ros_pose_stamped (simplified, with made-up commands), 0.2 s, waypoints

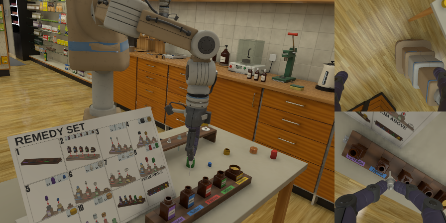R 246 -625 182, 1 1 -100, 51 86 1, 7, tips 0 -12 145, 0 12 146. L 344 322 418, 0 0 -100, 0 -100 0, 126, tips 0 75 146, 0 -74 147. Base. Camera 0 -1280 547, 23 92 -33, 97 -22 6
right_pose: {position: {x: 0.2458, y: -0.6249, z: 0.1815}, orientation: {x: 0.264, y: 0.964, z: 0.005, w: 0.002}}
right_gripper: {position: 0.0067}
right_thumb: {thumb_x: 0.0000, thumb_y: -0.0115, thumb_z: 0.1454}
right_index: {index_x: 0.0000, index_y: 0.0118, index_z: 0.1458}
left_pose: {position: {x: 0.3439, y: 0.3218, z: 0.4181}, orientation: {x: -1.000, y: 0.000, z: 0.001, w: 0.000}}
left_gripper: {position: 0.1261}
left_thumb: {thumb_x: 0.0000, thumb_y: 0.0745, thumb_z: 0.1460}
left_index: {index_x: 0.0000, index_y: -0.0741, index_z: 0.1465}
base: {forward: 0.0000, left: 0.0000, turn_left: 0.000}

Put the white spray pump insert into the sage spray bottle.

right_pose: {position: {x: 0.2384, y: -0.6421, z: 0.1726}, orientation: {x: 0.252, y: 0.968, z: 0.001, w: -0.002}}
right_gripper: {position: 0.0000}
right_thumb: {thumb_x: 0.0000, thumb_y: -0.0031, thumb_z: 0.1419}
right_index: {index_x: 0.0000, index_y: -0.0010, index_z: 0.1406}
left_pose: {position: {x: 0.3445, y: 0.3222, z: 0.4177}, orientation: {x: -1.000, y: -0.001, z: 0.001, w: 0.000}}
